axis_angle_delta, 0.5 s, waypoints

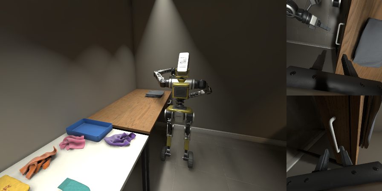R 418 93 776, 32 83 -47, 0 49 87, 31. L 470 149 1051, 0 0 -100, 7 100 0, 44. Base. Camera -1456 -61 1430, 90 34 -29, 34 -94 -3

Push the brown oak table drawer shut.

right position: -2.6 -9.3 5.6; rotation: -0.79 0.30 0.54 4.4
left position: 0.0 0.0 0.0
base: 0.0 0.0 0.0
